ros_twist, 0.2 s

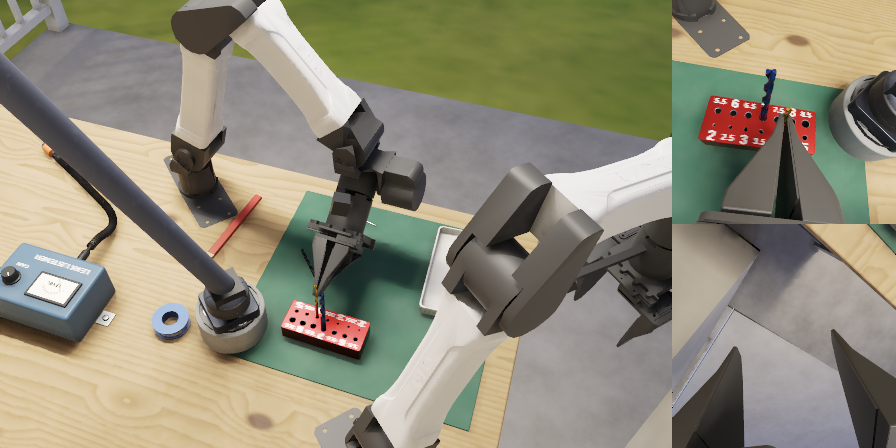R 395 -296 116, 0 2 -100, 1 100 2, 75. L 115 -58 81, -63 -51 -59, -64 77 0, 3. Camera -107 -538 819, 31 58 -75, 88 -48 -2

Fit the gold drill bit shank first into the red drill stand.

right_twist: {linear: {x: 0.000, y: 0.000, z: 0.000}, angular: {x: 0.00, y: 0.00, z: 0.00}}
right_gripper: {position: 0.075}
left_twist: {linear: {x: -0.007, y: -0.009, z: -0.006}, angular: {x: -0.01, y: -0.01, z: 0.01}}
left_gripper: {position: 0.000}
